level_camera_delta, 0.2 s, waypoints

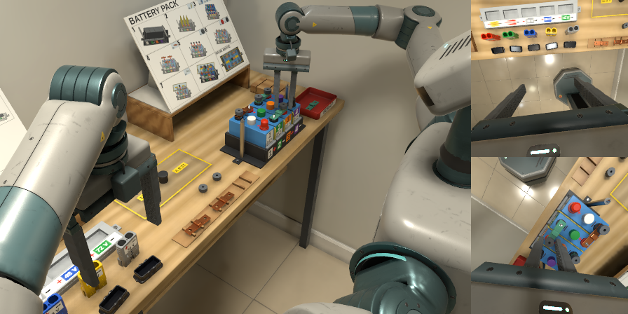R 147 670 1113, 1 100 0, -99 1 15, 31. L -169 511 431, 0 100 0, 53 0 85, 128. Base. Camera 803, 0 62 79, 100 0 0

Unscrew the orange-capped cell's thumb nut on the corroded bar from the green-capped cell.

R500500500500540500500 L500500500 B500500500
